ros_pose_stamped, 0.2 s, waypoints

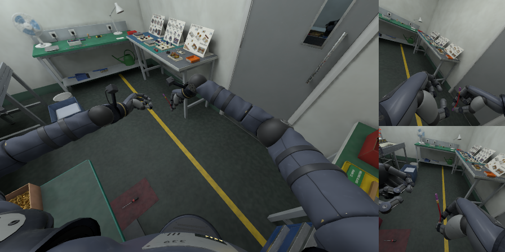R 621 147 312, -21 37 -90, 91 42 -4, 0, tips 16 39 124, 17 55 125, 7 45 63, -10 43 56, -22 42 51. L 585 228 370, 43 -79 -44, -88 -48 0, 8, tips 18 -30 107, 18 -63 108, 6 -44 74, -9 -40 66, -21 -39 60. Base. Head 6 49. Camera 128 8 744, 66 7 -75, 10 -100 0
right_pose: {position: {x: 0.6210, y: 0.1474, z: 0.3122}, orientation: {x: -0.530, y: -0.819, z: -0.100, w: 0.194}}
right_gripper: {position: 0.0000}
right_thumb: {thumb_x: 0.0162, thumb_y: 0.0389, thumb_z: 0.1238}
right_index: {index_x: 0.0167, index_y: 0.0550, index_z: 0.1249}
right_middle: {middle_x: 0.0066, middle_y: 0.0452, middle_z: 0.0628}
right_ring: {ring_x: -0.0100, ring_y: 0.0430, ring_z: 0.0558}
right_little: {little_x: -0.0218, little_y: 0.0417, little_z: 0.0511}
left_pose: {position: {x: 0.5851, y: 0.2279, z: 0.3704}, orientation: {x: 0.729, y: -0.432, z: 0.457, w: 0.270}}
left_gripper: {position: 0.0085}
left_thumb: {thumb_x: 0.0176, thumb_y: -0.0300, thumb_z: 0.1068}
left_index: {index_x: 0.0179, index_y: -0.0632, index_z: 0.1083}
left_middle: {middle_x: 0.0059, middle_y: -0.0436, middle_z: 0.0737}
left_ring: {ring_x: -0.0095, ring_y: -0.0405, ring_z: 0.0655}
left_little: {little_x: -0.0215, little_y: -0.0394, little_z: 0.0596}
base: {forward: 0.0000, left: 0.0000, turn_left: 0.000}
head: {pan: 0.099, tilt: 0.849}

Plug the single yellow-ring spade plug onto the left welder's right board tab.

right_pose: {position: {x: 0.6210, y: 0.1473, z: 0.3122}, orientation: {x: -0.530, y: -0.819, z: -0.100, w: 0.194}}
right_thumb: {thumb_x: 0.0165, thumb_y: 0.0479, thumb_z: 0.1208}
right_index: {index_x: 0.0182, index_y: 0.0461, index_z: 0.1214}
right_middle: {middle_x: 0.0066, middle_y: 0.0452, middle_z: 0.0627}
right_ring: {ring_x: -0.0101, ring_y: 0.0433, ring_z: 0.0556}
right_little: {little_x: -0.0212, little_y: 0.0408, little_z: 0.0518}
left_pose: {position: {x: 0.5848, y: 0.2278, z: 0.3707}, orientation: {x: 0.729, y: -0.432, z: 0.457, w: 0.270}}
left_gripper: {position: 0.0091}
left_thumb: {thumb_x: 0.0176, thumb_y: -0.0299, thumb_z: 0.1068}
left_index: {index_x: 0.0179, index_y: -0.0631, index_z: 0.1082}
left_middle: {middle_x: 0.0058, middle_y: -0.0437, middle_z: 0.0739}
left_ring: {ring_x: -0.0095, ring_y: -0.0399, ring_z: 0.0653}
left_little: {little_x: -0.0214, little_y: -0.0394, little_z: 0.0597}
base: {forward: 0.0000, left: 0.0000, turn_left: -0.010}
